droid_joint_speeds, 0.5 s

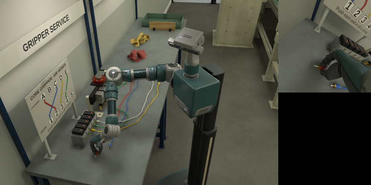R joints 91 25 -124 93 -127 77 -44, 588 -121 34, 8 4 -100, 62 -79 2, 8, tips 15 34 125, 24 56 126, 6 58 125, -10 42 56, -22 41 51. Torso joints 761. Base. Camera 722 897 1164, -31 -75 -58, -91 41 -4

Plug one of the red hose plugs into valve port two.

[-0.02, -0.05, 0.20, -0.19, 0.46, 0.50, 0.50, 1.00, 0.000, 0.000, 0.000, 0.000, 0.000, 0.000, 0.000, 0.000, 0.000, 0.000, 0.000, 0.000, 0.000, 0.000, 0.000, 0.000, 0.000, 0.000, 0.000]
